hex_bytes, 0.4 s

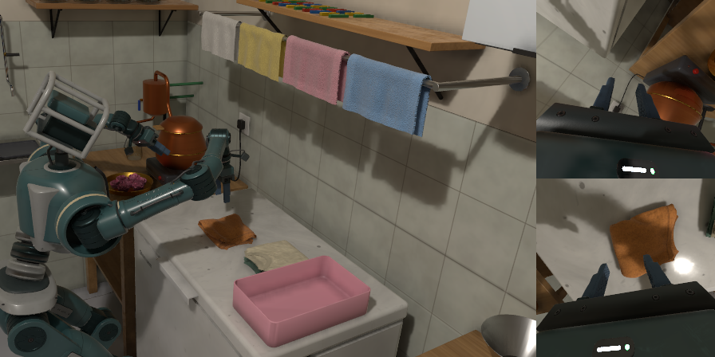R -97 799 1722, 8 100 3, 48 -1 -88, 60. L -346 762 1999, 69 65 33, -65 33 69, 38. Base. Camera 927, 3 39 92, 100 -8 0

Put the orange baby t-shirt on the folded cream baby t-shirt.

7D578B92E7B778C7FC860800800800800800800A6A800800800
